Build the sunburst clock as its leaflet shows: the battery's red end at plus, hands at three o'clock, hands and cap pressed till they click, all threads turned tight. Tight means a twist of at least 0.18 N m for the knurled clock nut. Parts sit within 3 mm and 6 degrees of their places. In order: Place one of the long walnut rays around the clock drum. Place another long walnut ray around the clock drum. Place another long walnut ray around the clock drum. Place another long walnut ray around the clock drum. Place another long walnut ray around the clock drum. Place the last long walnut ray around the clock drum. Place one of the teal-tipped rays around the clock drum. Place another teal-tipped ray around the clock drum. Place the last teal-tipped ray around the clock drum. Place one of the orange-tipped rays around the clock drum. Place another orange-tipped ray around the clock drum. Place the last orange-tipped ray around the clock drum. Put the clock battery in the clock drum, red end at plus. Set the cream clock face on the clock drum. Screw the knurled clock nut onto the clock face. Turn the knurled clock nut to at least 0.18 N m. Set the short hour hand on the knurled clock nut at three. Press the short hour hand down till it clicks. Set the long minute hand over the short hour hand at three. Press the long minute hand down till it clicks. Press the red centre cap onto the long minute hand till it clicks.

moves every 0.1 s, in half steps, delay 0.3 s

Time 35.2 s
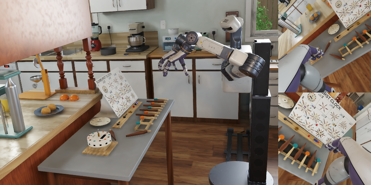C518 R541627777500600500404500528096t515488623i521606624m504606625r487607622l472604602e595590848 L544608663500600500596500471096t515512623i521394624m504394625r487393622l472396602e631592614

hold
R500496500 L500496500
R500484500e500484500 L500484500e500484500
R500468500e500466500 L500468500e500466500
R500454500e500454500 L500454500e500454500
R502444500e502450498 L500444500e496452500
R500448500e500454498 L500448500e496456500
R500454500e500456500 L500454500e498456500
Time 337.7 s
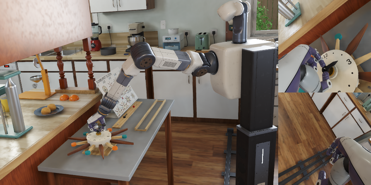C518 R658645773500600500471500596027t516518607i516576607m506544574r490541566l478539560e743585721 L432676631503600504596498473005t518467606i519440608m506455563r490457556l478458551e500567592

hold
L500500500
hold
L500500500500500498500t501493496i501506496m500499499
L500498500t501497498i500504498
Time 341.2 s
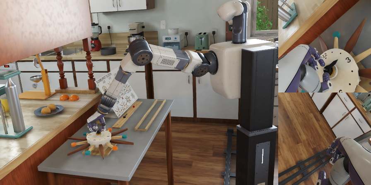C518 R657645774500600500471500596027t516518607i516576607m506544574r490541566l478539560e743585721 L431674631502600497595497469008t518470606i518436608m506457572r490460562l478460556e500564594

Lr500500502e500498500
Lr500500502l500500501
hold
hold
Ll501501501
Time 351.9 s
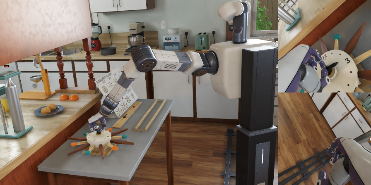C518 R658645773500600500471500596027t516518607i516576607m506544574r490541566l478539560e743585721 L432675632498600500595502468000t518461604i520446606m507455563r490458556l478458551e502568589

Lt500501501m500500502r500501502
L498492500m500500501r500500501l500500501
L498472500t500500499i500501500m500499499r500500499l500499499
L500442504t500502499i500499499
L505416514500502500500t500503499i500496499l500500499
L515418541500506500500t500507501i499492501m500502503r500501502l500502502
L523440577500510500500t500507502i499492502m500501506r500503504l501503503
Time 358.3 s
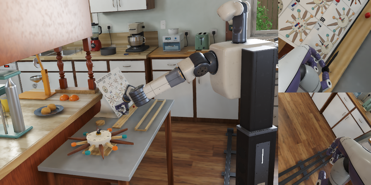C518 R658645773500600500471500596027t516518607i516576607m506544574r490541566l478539560e743584721 L460686734498600502572503431004t518467606i518440608m507456563r490459557l479460552e492625635

L487400451500478500500
L477430419500464498500
L469458394500454498500
L466484378500448498500
L464496376498446500500
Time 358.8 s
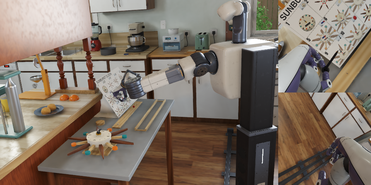C518 R658645773500600500471500596027t516518607i516576607m506544574r490541566l478539560e743584721 L457663725497600502581503442005t518467606i518440608m507455563r490458556l478458551e488610626

L464500374498444500500
L464500376498444500500e512398465
L464500374500444498500e516410473
L464500374500444498500
L464500374498444500500
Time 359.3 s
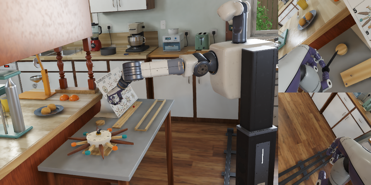C518 R658645773500600500471500596027t516518607i516576607m506544574r490541566l478539560e743585721 L448661690497600500600503491005t518467606i518440608m507455563r490458556l478458551e488583612

L464502374498444500500
L464500374498444498500
L464500376500446498500
L464500378498446500500
L467502380498448500500
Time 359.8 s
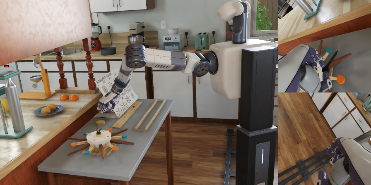C518 R658645773500600500471500596027t516518607i516576607m506544574r490541566l478539560e743585721 L440661660498600499593503535005t518467606i518440608m507455563r490458556l478458551e493566607

L474512403498458500500
L480522429498468500500
L490536463498482498500
L495540486
L500528498500500500500
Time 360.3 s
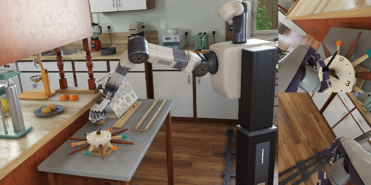C518 R658645773500600500471500596027t516518607i516576607m506544574r490541566l478539560e743585721 L432664632498600498571503571005t518467606i518440608m507455563r490458556l478458551e495563605

L500512500
hold
hold
L502500500502500500500
L504502500508500498500
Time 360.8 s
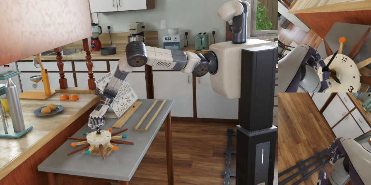C518 R658645773500600500471500596027t516518607i516576607m506544574r490541566l478539560e743585721 L432669631499600498570502571005t518467606i518440608m507455563r490458556l478458551e494566606

L506502498510500497500
hold
L502502500
hold
hold
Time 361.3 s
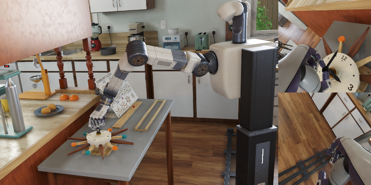C518 R658645773500600500471500596027t516518607i516576607m506544574r490541566l478539560e743585721 L433669631500600503570498571005t518467606i518440608m507455563r490458556l478458551e495565605

L500504500
hold
L500504500
hold
L500504500
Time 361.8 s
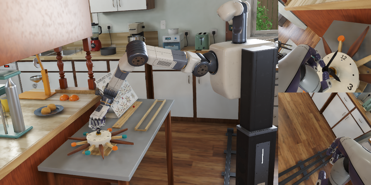C518 R658645773500600500471500596027t516518607i516576607m506544574r490541566l478539560e743585721 L433670632500600503570498571005t518467606i518440608m507455563r490458556l478458551e494565605

L500504500
L500508500
L500510500
L500514500
L500512500
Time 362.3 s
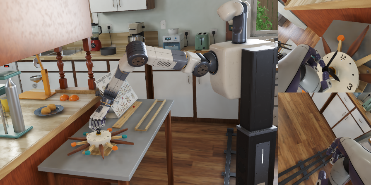C518 R658645773500600500471500596027t516518607i516576607m506544574r490541566l478539560e743585721 L433671632500600503570498571005t518467606i518440608m507455563r490458556l478458551e494566605

L500508500
L500504500
L500504500
L500504500
hold
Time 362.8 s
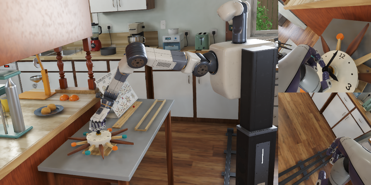C518 R658645773500600500471500596027t516518607i516576607m506544574r490541566l478539560e743585721 L433673632500600503570498571005t518467606i518440608m507455563r490458556l478458551e493567606

L500504500
hold
hold
Lt500496498i501505498
Lt499500500i500501500
Lt500502500i500498500
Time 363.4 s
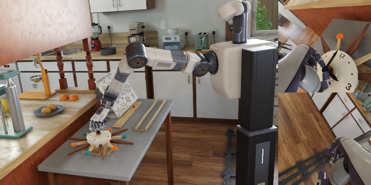C518 R658645773500600500471500596027t516518607i516576607m506544574r490541566l478539560e743585721 L433674632500600503570498571005t518467606i518440608m507455563r490458556l478458551e493568606

Lt500503500i500497500
Lt500503501
Lt500502500
L500498500t500499500i499499500m500501504r500501502l500501501
L500494500t500499500m500502507r500502506l501502505
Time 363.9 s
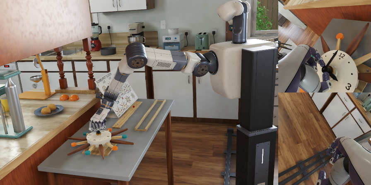C518 R657645773500600500471500596027t516518607i516576607m506544574r490541566l478539560e743585721 L433674632500600503570498571009t518470606i518437608m507455563r490458556l478458551e493568606

L500488502498500500500m500502507l500501504
L500486502494500502500m500500506l501501506
L500488502492500502500m500500505r500500502
L500494502r500500502l501501504
Lr500500502l500500502
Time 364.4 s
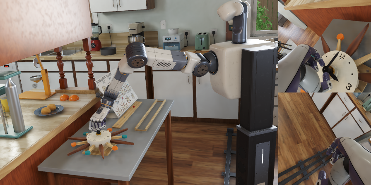C518 R658645773500600500471500596027t516518607i516576607m506544574r490541566l478539560e743585721 L433672632499600500570501571008t518470606i518436608m507457571r490460562l479460556e493567606

Lr500500502
Lr500500502l500500501
Lt500495500i501505500
hold
Li501505500
hold
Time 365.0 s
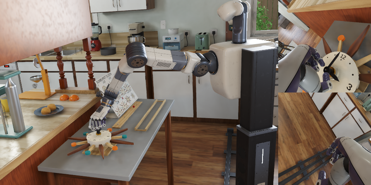C518 R658645773500600500471500596027t516518607i516576607m506544574r490541566l478539560e743585721 L433671632499600499570502571007t518469606i518437608m507457574r490460565l479461560e493567606

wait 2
Lt500499498i501505498m500500499l500500499
Lt500499500i500501500m499500500l501500500
Lt500497498i500504498m500500499r500500499l500500499
L500504500t499500501i499498501m500500501r500500501l500500501
L500506500
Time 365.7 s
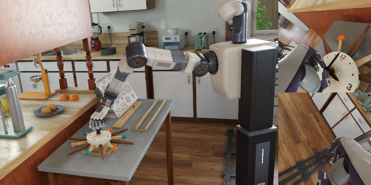C518 R658645773500600500471500596027t516518607i516576607m506544574r490541566l478539560e743585721 L433671632499600499570502571000t518464605i519445607m506457573r490460566l479461559e493567606

L500508500t500501501r500500501
L498506500i500499500
L500506500l500500499
L500508500
Li500498501
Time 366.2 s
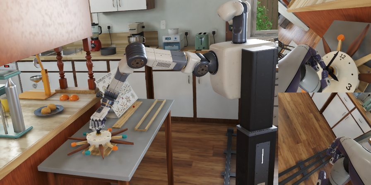C518 R658645773500600500471500596027t516518607i516576607m506544574r490541566l478539560e743585721 L433672632499600499570502571000t517463606i519444608m507457574r490460566l478461560e493568606

hold
Lt500501501
hold
Li499498502
L498508500t500501502
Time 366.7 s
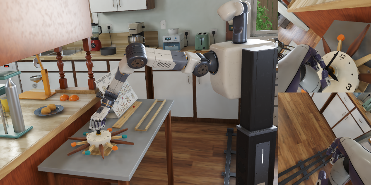C518 R658645773500600500471500596027t516518607i516576607m506544574r490541566l478539560e743585721 L433672632498600499570502571000t518463606i519443607m507457574r490460566l478461559e493568606

L500512500
L500516500i499497502
L500520500
L500524500t500502502i499497503
L500526500
L498528498t501500501i500500501r500500499
L498532500t501497499i501503499m500500497r500500497l501500498
